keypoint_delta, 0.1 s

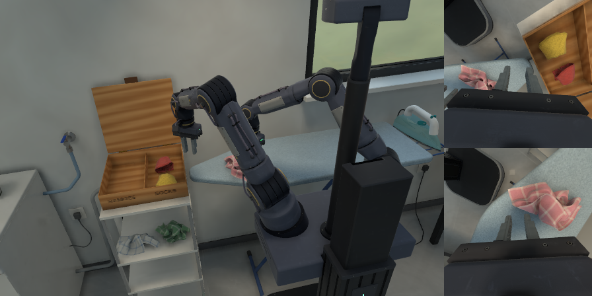R 73 764 1133, -1 100 0, -72 0 69, 24. L -181 693 1104, 0 100 0, -92 0 40, 30. Base. Camera 1745, -4 53 85, 100 7 0

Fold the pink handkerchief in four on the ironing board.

R499500500501499500502499500 L500500500500500500500500500 B500500500
